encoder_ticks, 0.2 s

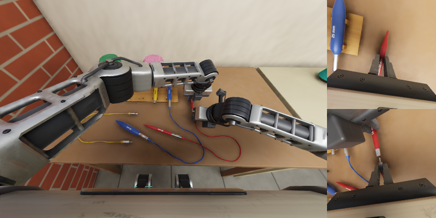R joints 32 55 -59 133 -142 73 74, 370 -145 26, 41 24 -88, -2 -96 -27, 11. L joints 77 -16 -96 54 -114 76 73, 484 -145 26, 26 -1 -97, -2 -100 0, 13. Torso joints 389. Base. Head 0 54. Camera 113 0 452, 59 0 -81, 0 -100 0
2417,2670,1378,3561,428,2882,2885,11,2920,1862,960,2661,751,2917,2879,13,389,0,0,2048,2048,2663

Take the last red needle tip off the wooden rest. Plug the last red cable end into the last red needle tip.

2420,2667,1378,3553,430,2879,2881,0,2920,1862,960,2661,751,2917,2879,0,389,0,0,2048,2048,2663
